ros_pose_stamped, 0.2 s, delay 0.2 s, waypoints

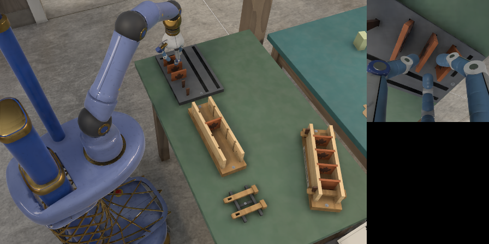R 520 195 92, 0 0 -100, 25 97 0, 30, tips 0 -23 147, 20 11 146, -20 12 147. Base. Camera -102 -747 1153, 34 48 -81, 81 -59 -1
pose: {position: {x: 0.5198, y: 0.1946, z: 0.0916}, orientation: {x: 0.126, y: 0.992, z: 0.000, w: 0.001}}
gripper: {position: 0.0303}
thumb: {thumb_x: 0.0000, thumb_y: -0.0234, thumb_z: 0.1468}
index: {index_x: 0.0202, index_y: 0.0114, index_z: 0.1465}
middle: {middle_x: -0.0198, middle_y: 0.0115, middle_z: 0.1465}
base: {forward: 0.0000, left: 0.0000, turn_left: 0.000}

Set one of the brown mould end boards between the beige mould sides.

pose: {position: {x: 0.5209, y: 0.1940, z: 0.0782}, orientation: {x: 0.126, y: 0.992, z: 0.001, w: 0.001}}
index: {index_x: 0.0196, index_y: 0.0117, index_z: 0.1461}
middle: {middle_x: -0.0201, middle_y: 0.0116, middle_z: 0.1466}
base: {forward: 0.0001, left: -0.0001, turn_left: 0.000}
